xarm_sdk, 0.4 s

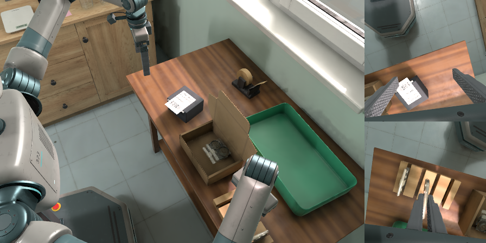R 680 -300 135, 7 1 -100, -31 95 -1, 9. L 503 329 257, 0 0 -100, 0 100 0, 128. Camera 384 -560 1035, 18 57 -80, 95 -30 0
right.set_servo_cartesian([679.7, -300.4, 135.1, -179.1, 3.7, -161.7])
right.set_gripper_position(61)
left.set_servo_cartesian([503.3, 329.4, 257.2, -180.0, -0.1, -180.0])
left.set_gripper_position(850)

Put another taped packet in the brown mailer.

right.set_servo_cartesian([671.7, -198.7, 164.4, -171.3, 10.4, -130.3])
right.set_gripper_position(0)
left.set_servo_cartesian([503.5, 329.7, 257.0, -180.0, -0.1, -180.0])
